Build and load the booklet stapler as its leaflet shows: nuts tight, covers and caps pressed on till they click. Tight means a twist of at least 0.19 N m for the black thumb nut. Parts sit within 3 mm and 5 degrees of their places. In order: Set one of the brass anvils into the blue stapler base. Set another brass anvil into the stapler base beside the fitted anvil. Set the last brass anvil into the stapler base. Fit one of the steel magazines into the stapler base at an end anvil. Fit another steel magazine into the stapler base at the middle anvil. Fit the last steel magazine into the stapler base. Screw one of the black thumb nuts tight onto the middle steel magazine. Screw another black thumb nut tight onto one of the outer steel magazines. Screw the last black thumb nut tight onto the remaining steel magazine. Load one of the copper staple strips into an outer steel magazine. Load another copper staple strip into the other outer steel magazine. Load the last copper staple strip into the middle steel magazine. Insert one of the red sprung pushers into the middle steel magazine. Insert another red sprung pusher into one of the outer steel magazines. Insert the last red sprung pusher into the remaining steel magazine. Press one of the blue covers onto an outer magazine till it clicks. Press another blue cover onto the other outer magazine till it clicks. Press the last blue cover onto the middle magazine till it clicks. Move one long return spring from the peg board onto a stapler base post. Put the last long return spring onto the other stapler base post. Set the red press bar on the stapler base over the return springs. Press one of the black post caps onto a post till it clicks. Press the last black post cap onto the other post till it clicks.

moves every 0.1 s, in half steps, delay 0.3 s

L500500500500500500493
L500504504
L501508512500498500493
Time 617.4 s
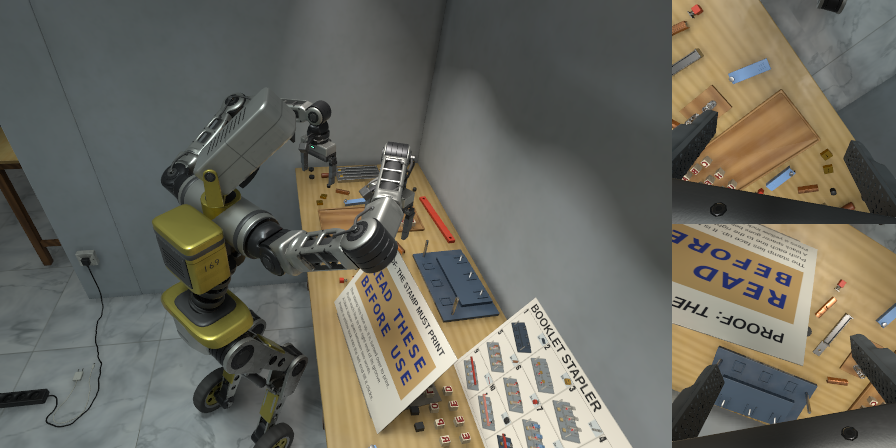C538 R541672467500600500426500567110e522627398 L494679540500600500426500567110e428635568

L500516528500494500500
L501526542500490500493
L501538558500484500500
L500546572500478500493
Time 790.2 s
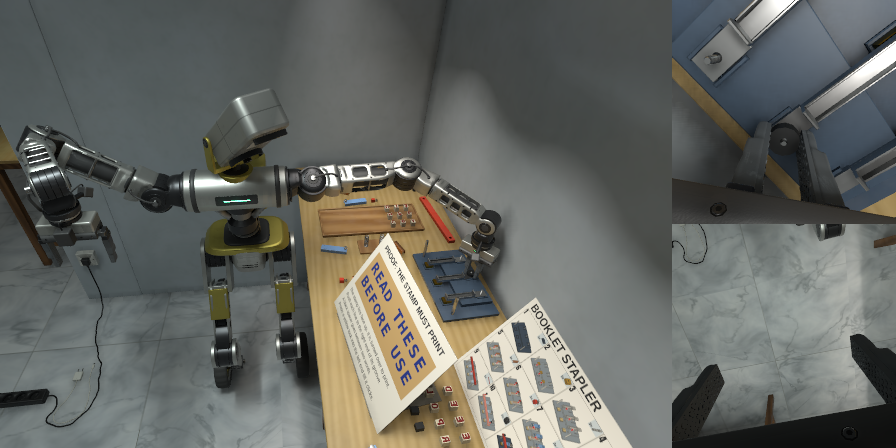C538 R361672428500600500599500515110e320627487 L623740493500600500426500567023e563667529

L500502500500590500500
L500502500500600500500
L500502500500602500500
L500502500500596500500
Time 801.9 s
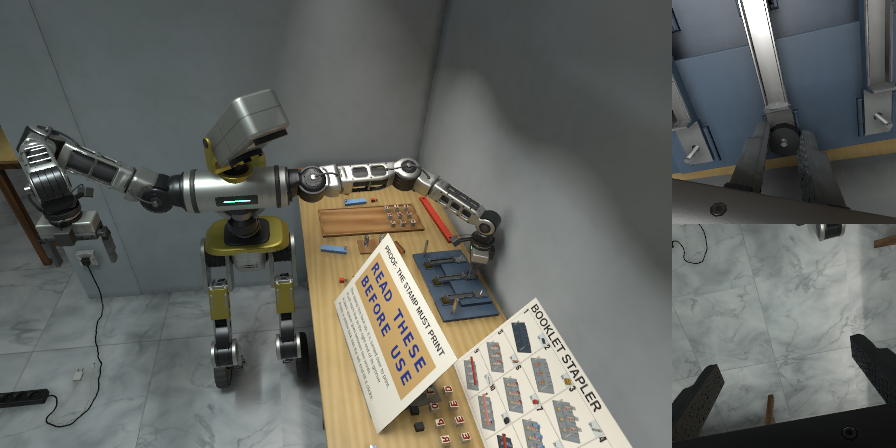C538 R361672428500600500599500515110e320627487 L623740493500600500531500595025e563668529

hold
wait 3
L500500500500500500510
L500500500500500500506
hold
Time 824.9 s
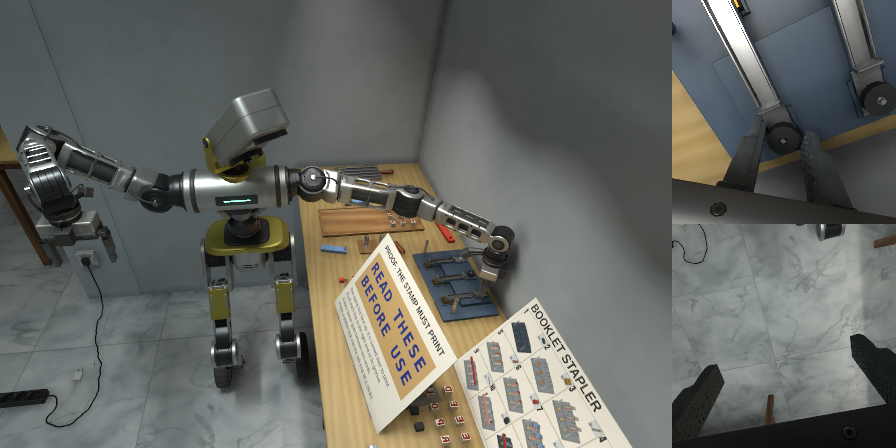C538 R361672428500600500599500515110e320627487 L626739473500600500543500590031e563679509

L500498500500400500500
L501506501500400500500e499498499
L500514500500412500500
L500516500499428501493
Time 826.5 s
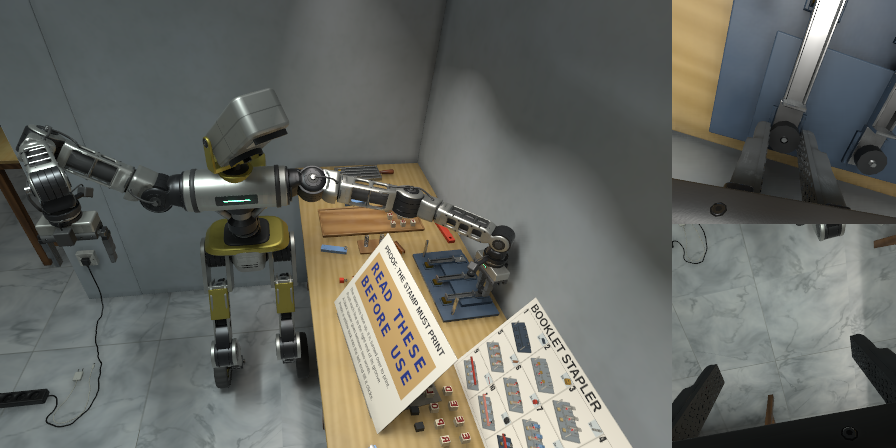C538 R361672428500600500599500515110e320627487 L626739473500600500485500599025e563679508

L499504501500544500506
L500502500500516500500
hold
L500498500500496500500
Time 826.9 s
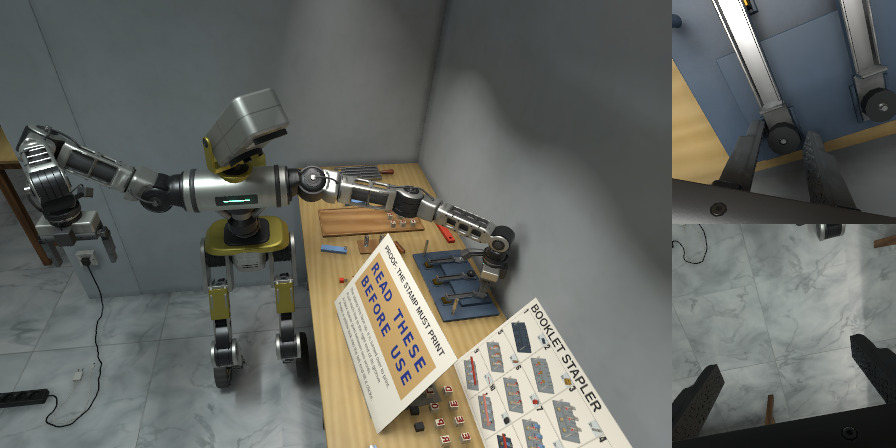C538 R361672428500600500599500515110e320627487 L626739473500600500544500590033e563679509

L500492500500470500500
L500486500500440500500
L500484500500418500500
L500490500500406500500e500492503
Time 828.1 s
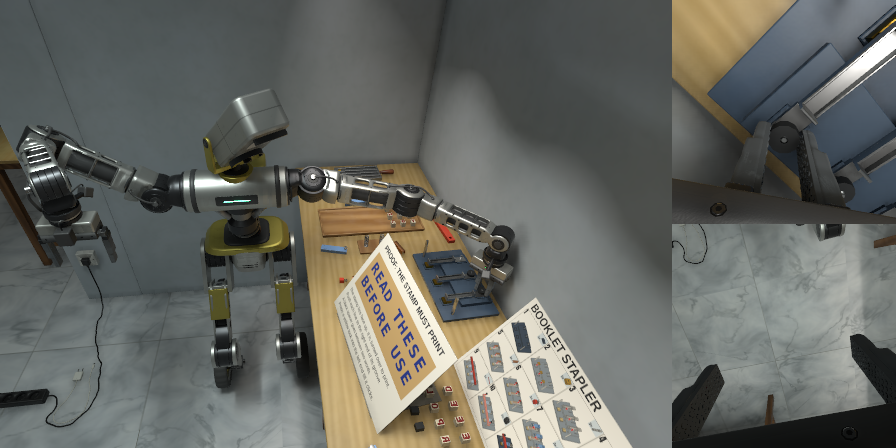C538 R361672428500600500599500515110e320627487 L626739473501600500428501569025e564678509

L500504500500532500500
L500504500501560501500
L500504500501584501500
L500504500500598500500
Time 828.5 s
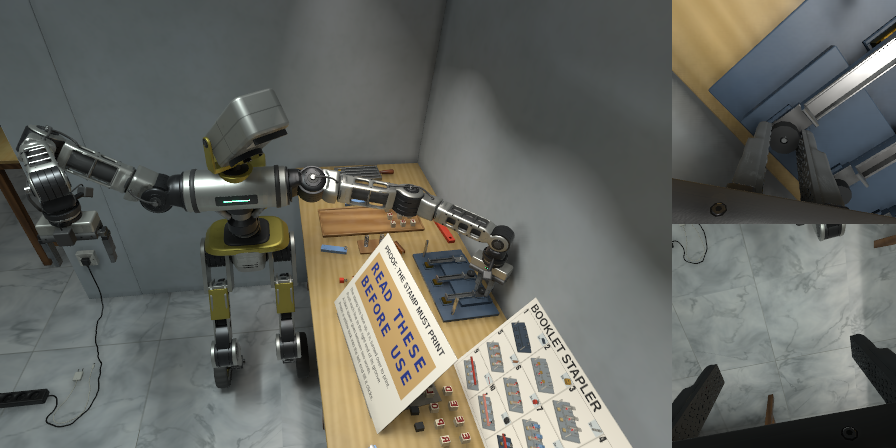C538 R361672428500600500599500515110e320627487 L626739473501600500429501570023e564679509

L500504500501602499500
L500504500503602500500
L500504500501592501500
L500504500500576500500
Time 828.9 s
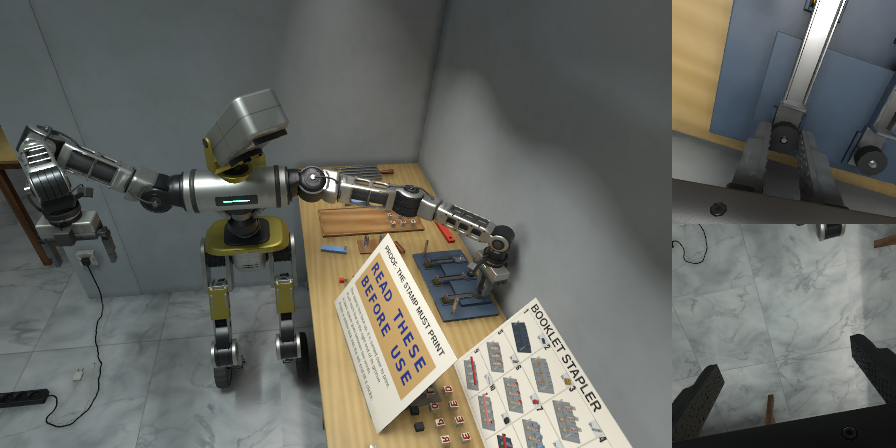C538 R361672428500600500599500515110e320627487 L626739473501600499484501599023e563679509

L500504500501546499500
hold
hold
L501504501501502501510
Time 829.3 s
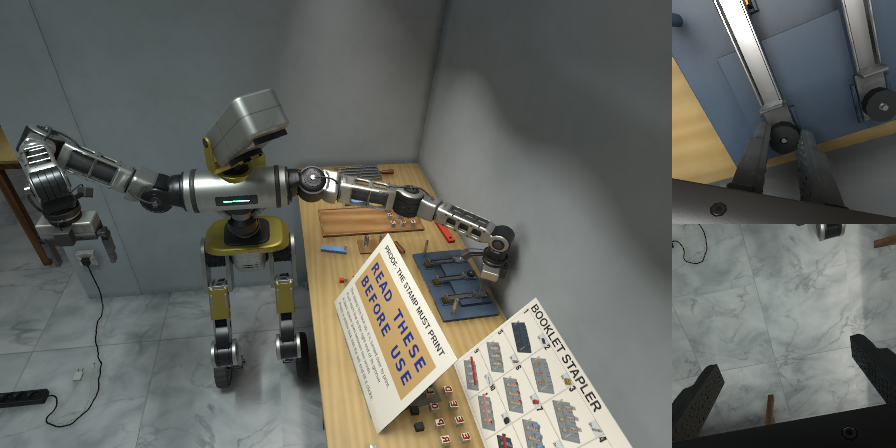C538 R361672428500600500599500515110e320627487 L626739473500600499544500590023e563679509

L501504501501502501508
hold
L500500500
L499498499499496499500
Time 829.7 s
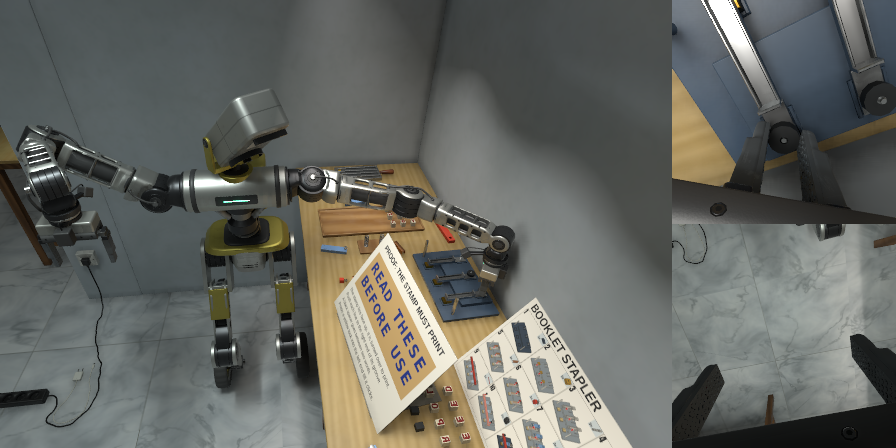C538 R361672428500600500599500515110e320627487 L626739473500600500547500588033e563679508

L500492500499470499500
L500484500500440500500
L500484500500418500500
L500490500500404500500
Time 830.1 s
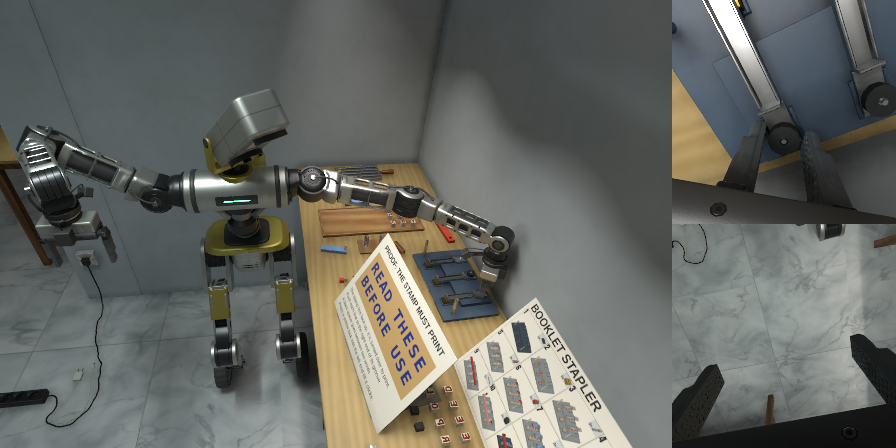C538 R361672428500600500599500515110e320627487 L626739473501600500543500590031e563679509

L499500501500400500500
L500508500500402500500e501498496
L501512501500410500500e500498494
L500514500499426501493
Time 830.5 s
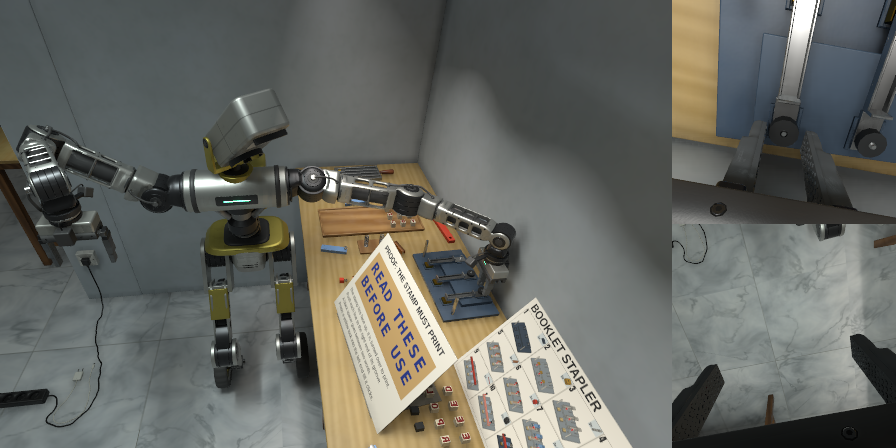C538 R361672428500600500599500515110e320627487 L626736473501600500480500598031e564678509

L500512500500458500500
L499508499500486500493
hold
L500506500500506500500
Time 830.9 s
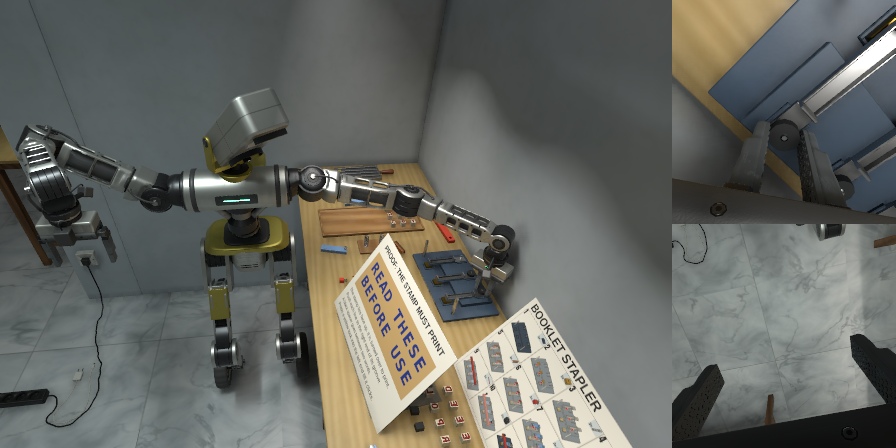C538 R361672428500600500599500515110e320627487 L626739473500600500427500569026e563678509

L500506500500532500500
L500506500500562500500
L499506499501586501500
L499506499501598501500
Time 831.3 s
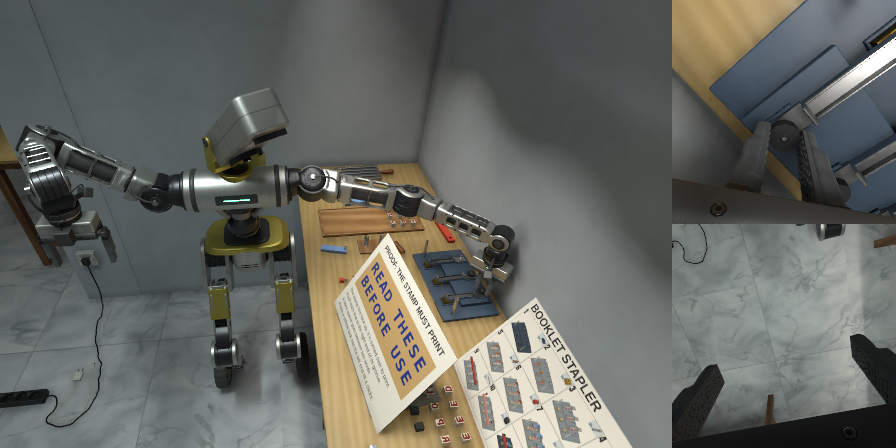C538 R361672428500600500599500515110e320627487 L626739473501600500428501570025e563678509

L500506500500602500500
L499506501500602500500
L499506501503592500500
L499506501503576500510
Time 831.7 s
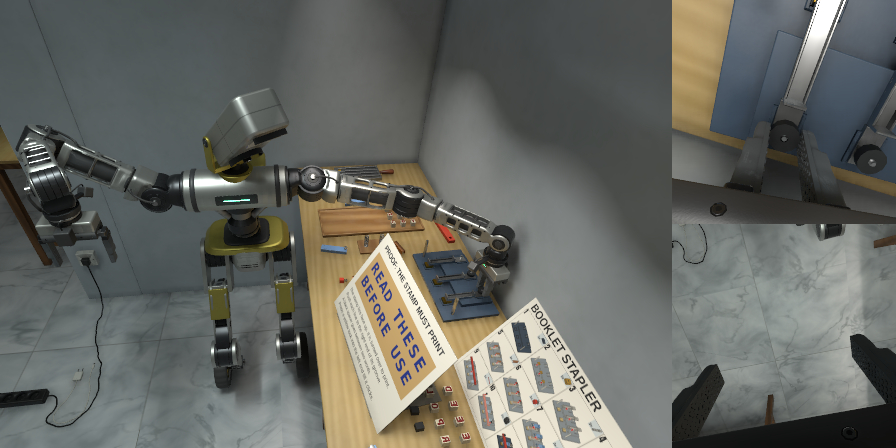C538 R361672428500600500599500515110e320627487 L626739473501600499484501599025e563679509

L499506501501546501506
hold
L499500499500504500500
L500498500500496500500
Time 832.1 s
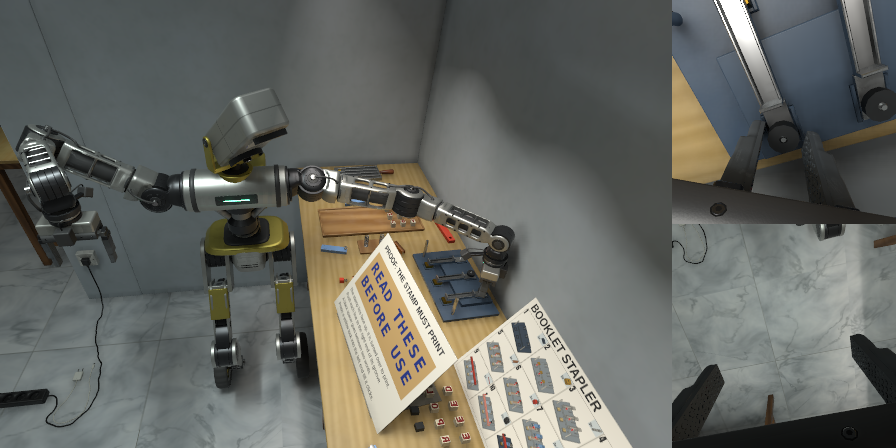C538 R361672428500600500599500515110e320627487 L626739473500600500544500590034e563679509

L501492501500470500500
L500486500500440500500
L500484500500418500500
L500490500500406500500
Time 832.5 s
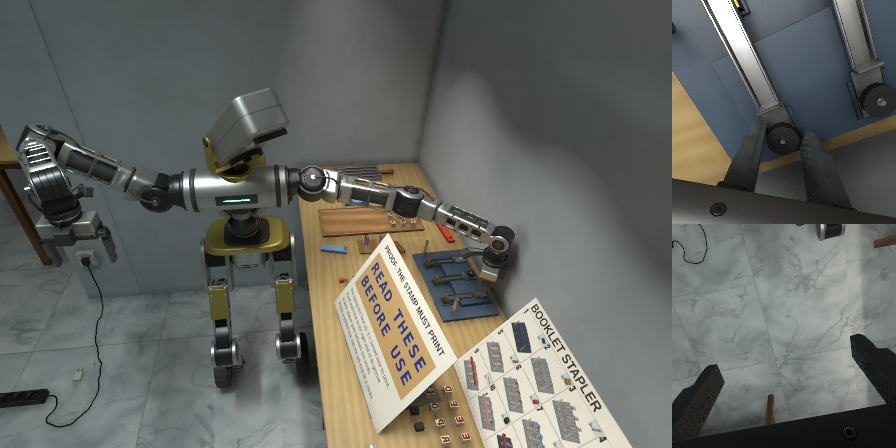C538 R361672428500600500599500515110e320627487 L626739473500600500543500590031e563679509

L500500500500400500500
L500508500500400500500e500494503
L499512499500412500500e500498500
L500514500500428500493e497502500
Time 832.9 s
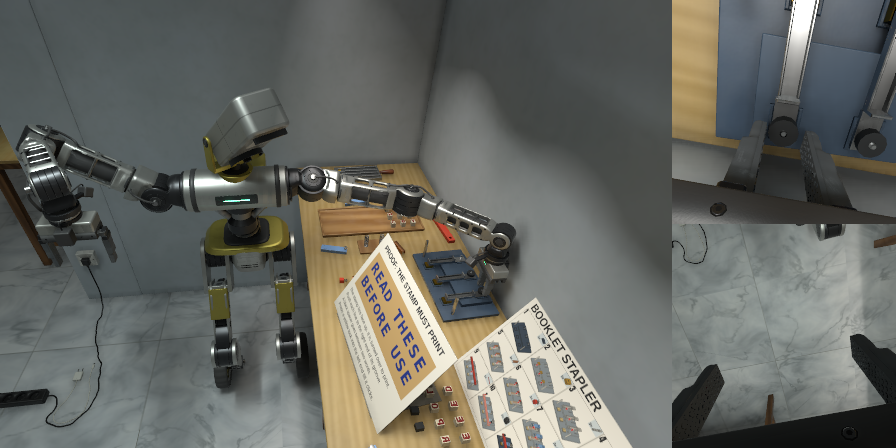C538 R361672428500600500599500515110e320627487 L626737473500600500480500598031e563678509

L500512500500458500500e500504497
L500504500500486500493
L500502500500498500500
L500502500500506500500
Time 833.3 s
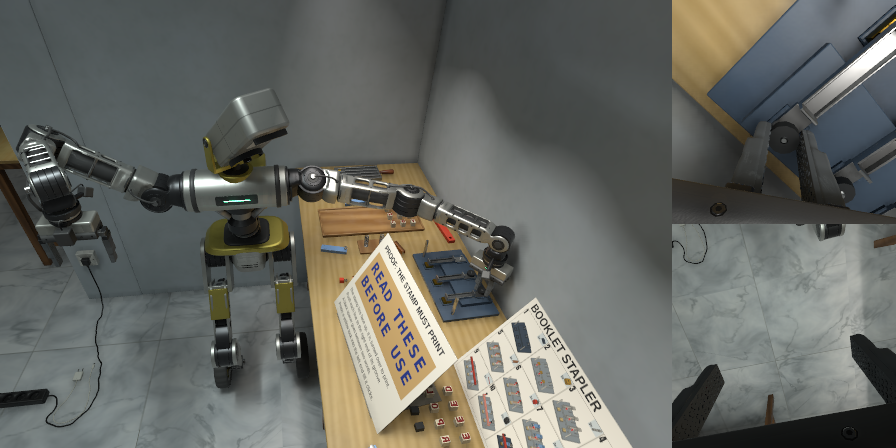C538 R361672428500600500599500515110e320627487 L626739473500600500428500569024e564678509

L500502500500532500500
L500502500500560500500
L500502500500582500500
L500502500500596500500
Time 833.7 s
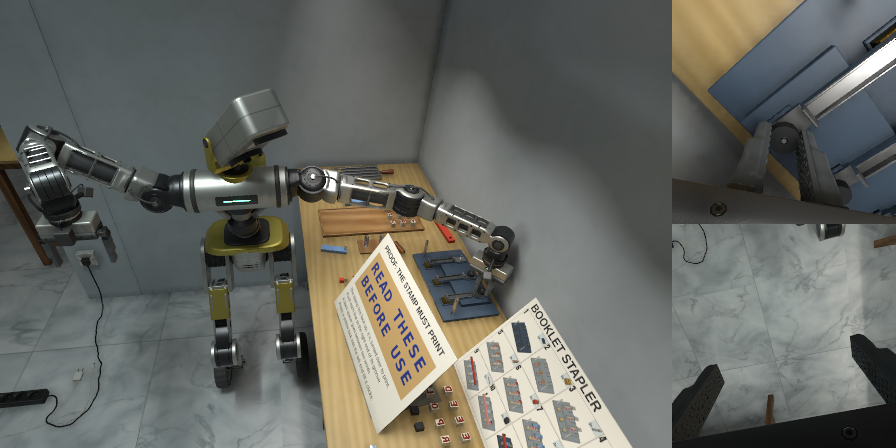C538 R361672428500600500599500515110e320627487 L626739473501600500429500570023e563679509

L500502500500602500500
L500502500500600500500
L500502500500588500500
L500502500500572500510
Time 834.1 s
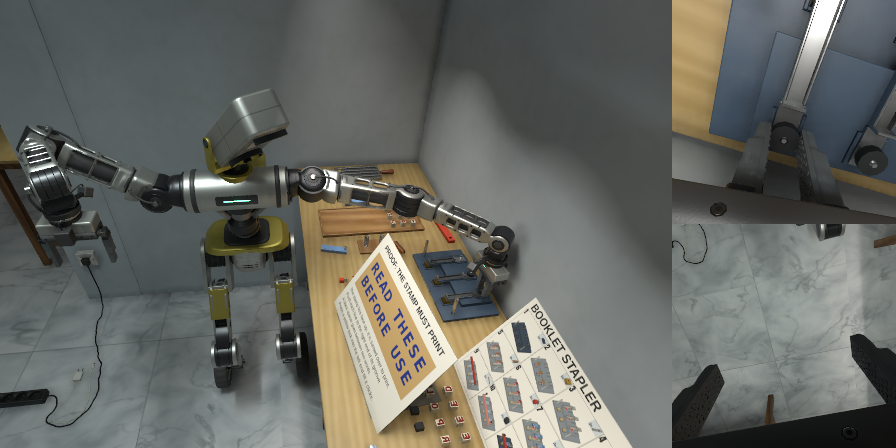C538 R361672428500600500599500515110e320627487 L626739473500600500485500599023e563679509

L500502500500544500508
hold
L500500500
L500498500500494500500
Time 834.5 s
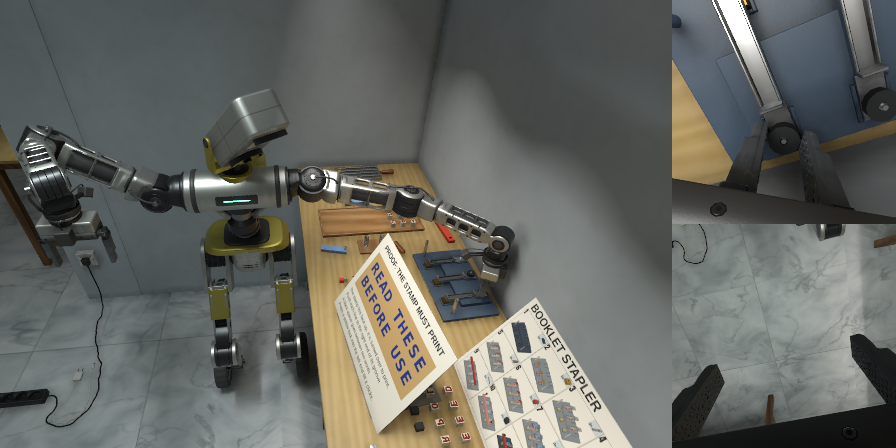C538 R361672428500600500599500515110e320627487 L626739473500600500545500589032e563679509

L501492501500468500500
L500486500500440500500
L500484500500418500500
L500488500500404500500
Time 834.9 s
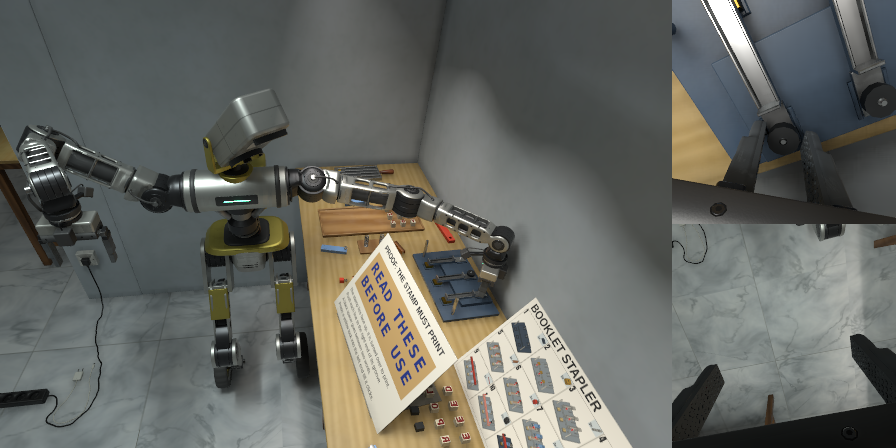C538 R361672428500600500599500515110e320627487 L626739473500600500543500590031e563679509

L500498500500400500500
L500508500500402500500
L500514500500412500500
L500516500500426500493
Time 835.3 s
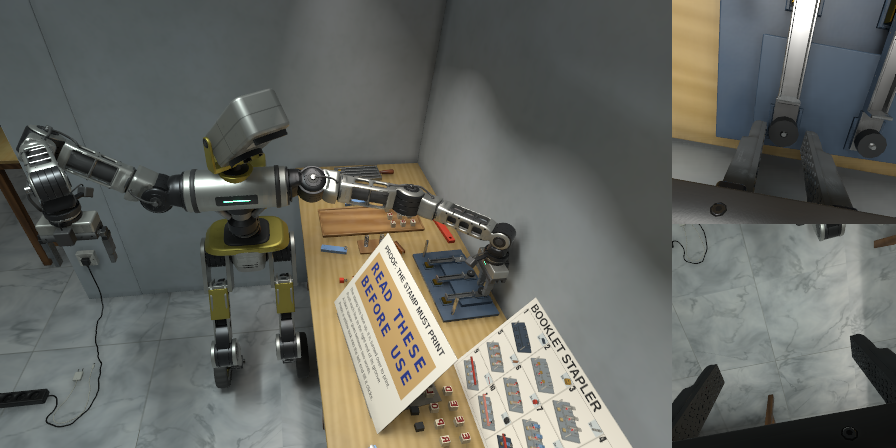C538 R361672428500600500599500515110e320627487 L626736473500600500480500598031e564678509

L500512500500456500500
L500506500500486500493
hold
L500506500500506500500
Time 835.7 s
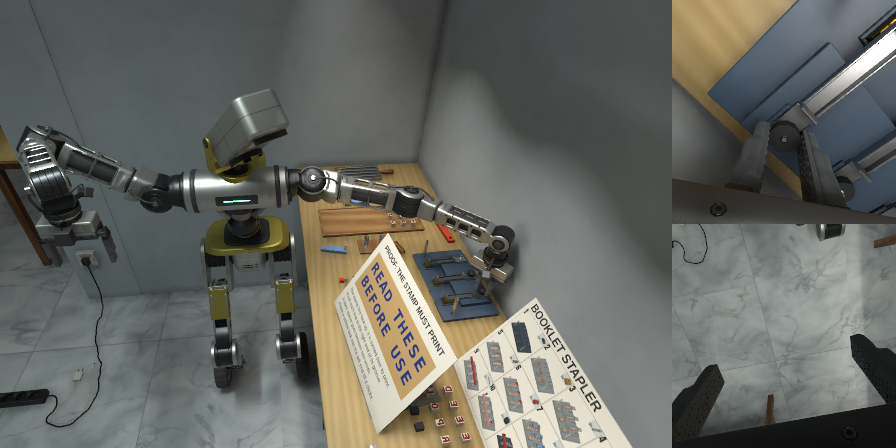C538 R361672428500600500599500515110e320627487 L626739473500600500427500569026e563679509

L500506500500532500500e501494501
L500506500500562500500
L500506500500584500500
L500506500501598501500
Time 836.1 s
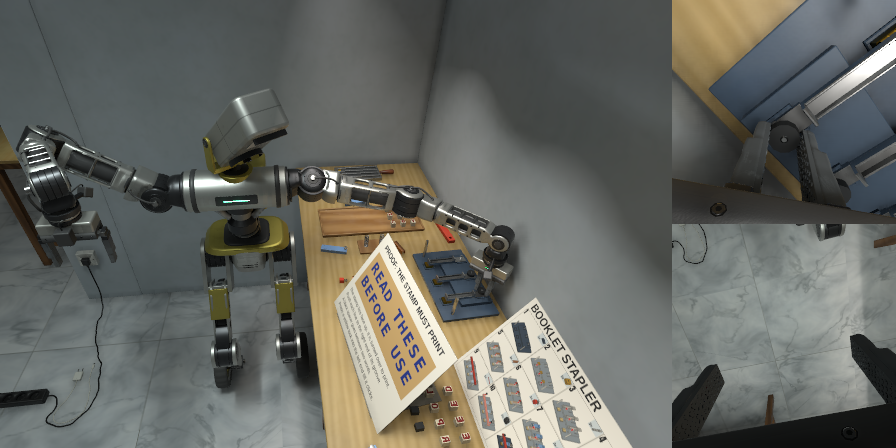C538 R361672428500600500599500515110e320627487 L626739473501600500428501570025e563679509

L500506500503604500500
L500506500501602499500
L499506501500592500500
L499506501501576501500
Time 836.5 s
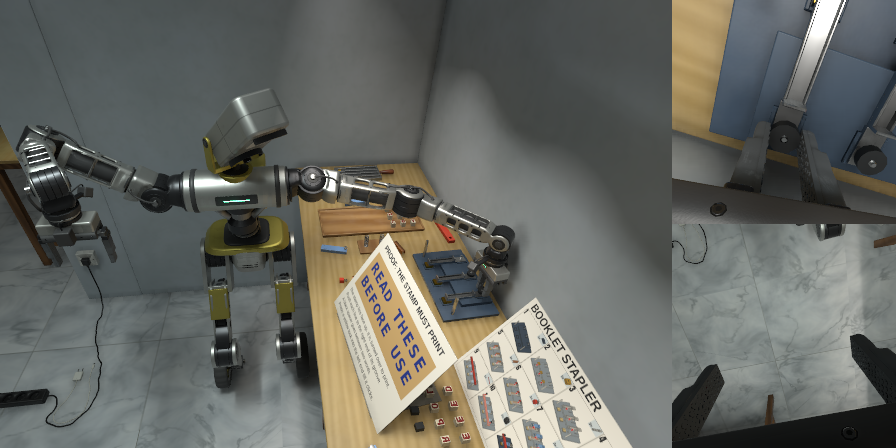C538 R361672428500600500599500515110e320627487 L626739473500600500484500599025e563679509

L499506501501546501500
hold
hold
hold
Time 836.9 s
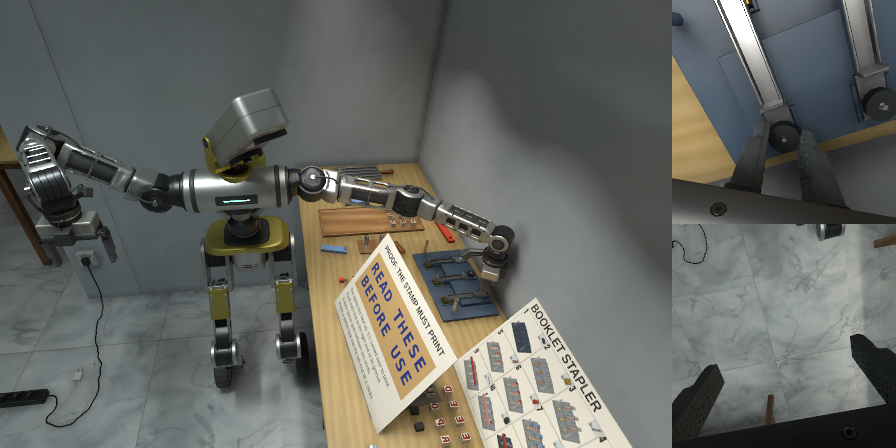C538 R361672428500600500599500515110e320627487 L626739473501600499544500590025e563679509

L499506501501502501510
L499506501501502501506
L500502500
hold
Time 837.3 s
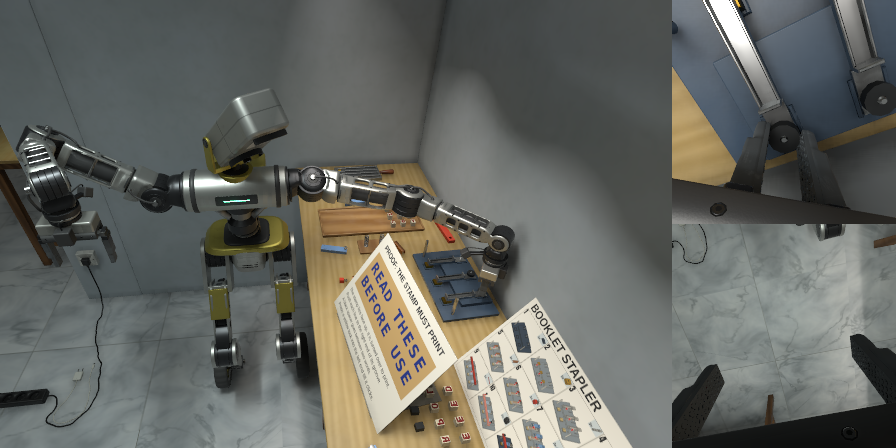C538 R361672428500600500599500515110e320627487 L626739473500600499546500589030e563679509

L500494500500484500500
L500488500500454500500
L500484500500428500500
L500486500500412500500
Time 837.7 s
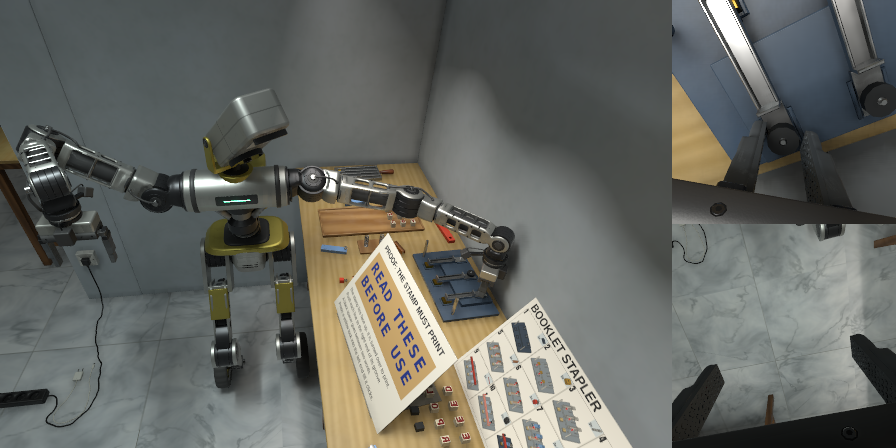C538 R361672428500600500599500515110e320627487 L626740473500600500545500589031e563679508

L500494500500402500500
L500504500500400500500
L500512500500406500500
L500516500500416500500
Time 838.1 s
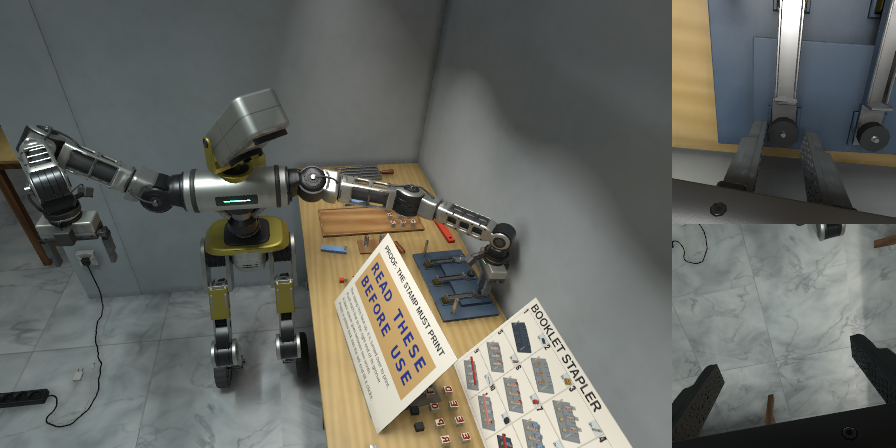C538 R361672428500600500599500515110e320627487 L626737473500600500489500599031e564678509

L500514500500442500493e499500499
L500506500500474500500e500494500
L500502500500494500493
hold
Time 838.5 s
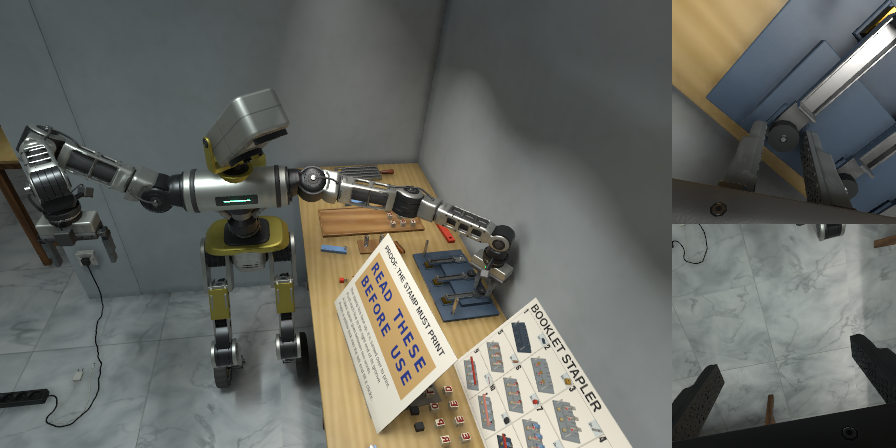C538 R361672428500600500599500515110e320627487 L626739473500600500430500572030e563679509

L500502500500518500500
L500502500500546500500
L501502501500572500500
L501502501500590500500
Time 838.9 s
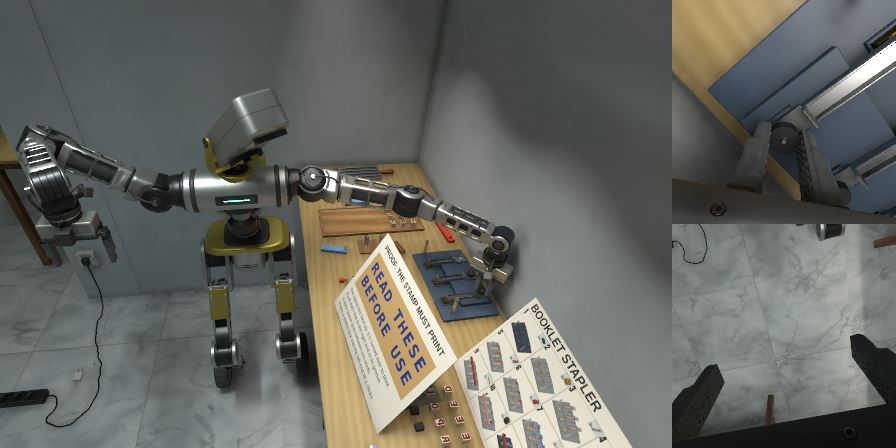C538 R361672428500600500599500515110e320627487 L626739473500600500427500568024e563679509

L501502501501598499500
L500502500501600499500
L500502500500594500500
L501502501500584500500
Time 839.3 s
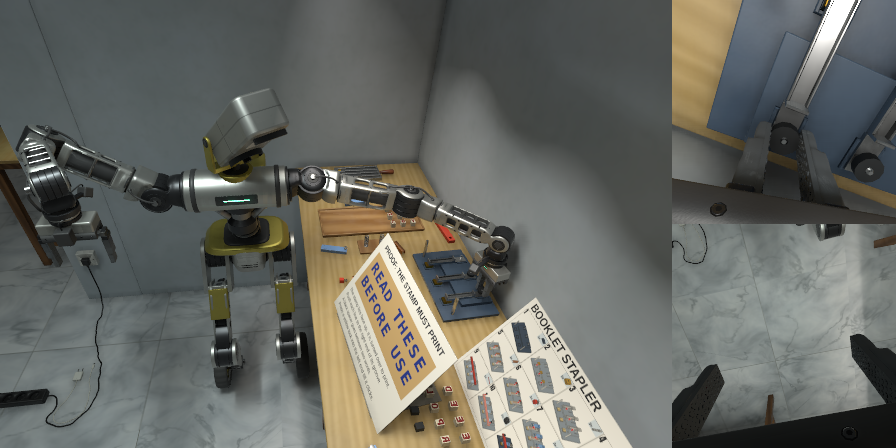C538 R361672428500600500599500515110e320627487 L626739473500600500476500597023e563679508

L501502501500558500510
L501502501500526500508
hold
hold
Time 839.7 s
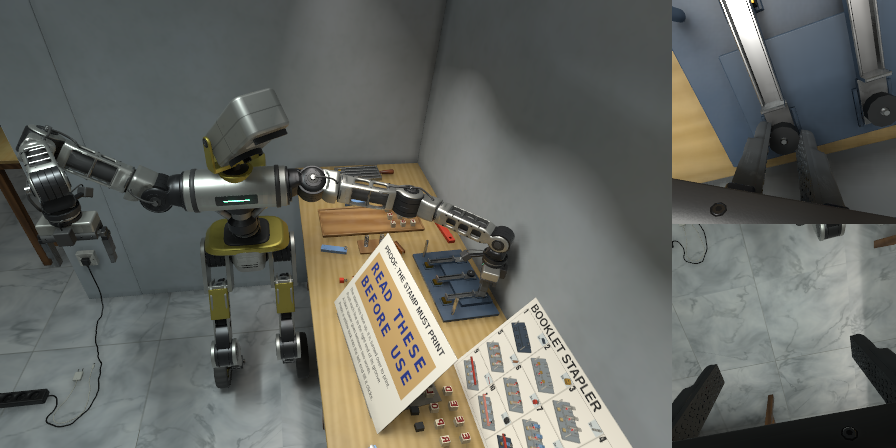C538 R361672428500600500599500515110e320627487 L626739473500600500541500591023e563679509

L499494499500484500500
L499488499500454500500
L500484500500426500500
L500486500500410500500
